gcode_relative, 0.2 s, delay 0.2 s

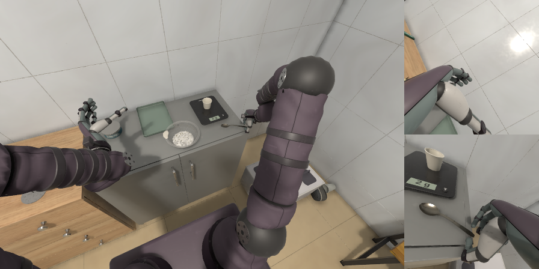R 522 -493 -5, 6 13 -99, 91 -42 0, 13, tips 16 21 121, 16 63 123, 6 35 80, -9 32 70, -22 32 63. L 587 99 302, 77 -62 16, -62 -78 -2, 114, tips 15 24 137, 21 -109 141, 4 -109 141, -13 -110 136, -28 -111 118. Camera 42 -31 692, 58 -25 -77, -39 -92 0

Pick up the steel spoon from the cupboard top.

T1 G91 G1 X0.0 Y0.0 Z0.0 A0.0 B0.0 C0.0 S3.8
T1 M100 (index) 0.1 -3.0 0.1
